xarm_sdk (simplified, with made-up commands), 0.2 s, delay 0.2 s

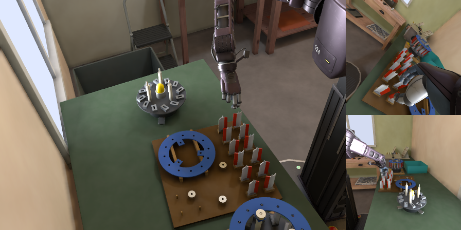R 375 -63 1010, 0 0 -100, 4 100 0, 28, tips 13 19 104, 20 60 105, 5 60 105, -8 34 55, -18 33 50. Base. Camera 669 730 1853, -6 -68 -73, -98 18 -9
arm.set_servo_cartesian([375.0, -63.1, 1010.1, 179.9, 0.2, 177.7])
arm.set_gripper_position(295)
arm.move_thumb(12.8, 19.2, 104.5)
arm.move_index(19.9, 59.8, 105.0)
arm.move_middle(5.1, 59.7, 105.3)
arm.move_ring(-8.4, 33.7, 55.2)
arm.move_little(-17.8, 32.7, 50.1)
base.move(0.0, 0.0, 0.0)

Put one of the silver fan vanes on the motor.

arm.set_servo_cartesian([358.7, -53.2, 978.4, 179.8, 0.1, 183.3])
arm.set_gripper_position(297)
arm.move_thumb(12.7, 19.3, 104.5)
arm.move_index(19.7, 60.6, 105.0)
arm.move_middle(5.1, 60.2, 105.3)
arm.move_ring(-8.5, 33.6, 54.8)
arm.move_little(-17.7, 33.1, 49.7)
base.move(0.0, 0.2, 0.0)
